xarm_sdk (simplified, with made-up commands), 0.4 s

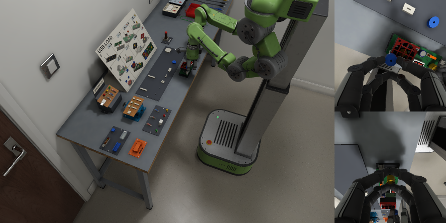R 389 -74 904, 1 37 -93, -100 0 -1, 0, tips 18 -7 146, 18 6 146, -18 6 145, -18 -8 145. L 363 67 930, 1 0 -100, 35 -94 0, 17, tips 18 18 145, 18 -15 146, -18 -4 146, -18 5 146. Base. Camera 87 1127 1997, 22 -54 -81, -93 -37 -1
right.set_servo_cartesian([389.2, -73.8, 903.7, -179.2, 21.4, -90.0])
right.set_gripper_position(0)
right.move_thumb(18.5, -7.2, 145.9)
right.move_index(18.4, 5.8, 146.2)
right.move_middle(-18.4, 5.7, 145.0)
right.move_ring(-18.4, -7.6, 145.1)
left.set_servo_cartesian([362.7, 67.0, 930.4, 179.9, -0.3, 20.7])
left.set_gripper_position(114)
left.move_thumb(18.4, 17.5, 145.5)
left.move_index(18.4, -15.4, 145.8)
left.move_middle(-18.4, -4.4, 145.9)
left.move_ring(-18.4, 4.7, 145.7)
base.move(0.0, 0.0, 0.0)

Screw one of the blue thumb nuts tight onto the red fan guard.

right.set_servo_cartesian([388.4, -74.2, 896.5, -179.5, 20.7, -90.2])
right.move_thumb(18.5, -4.5, 144.8)
right.move_index(18.4, 3.0, 145.2)
right.move_middle(-18.4, 0.7, 144.5)
right.move_ring(-18.4, -3.5, 144.2)
left.set_servo_cartesian([361.6, 69.6, 930.3, 180.3, -0.1, 11.1])
left.set_gripper_position(12)
left.move_thumb(18.3, -9.8, 131.3)
left.move_index(22.4, 24.6, 120.8)
left.move_middle(-18.4, 34.1, 116.4)
left.move_ring(-18.4, -34.1, 116.8)
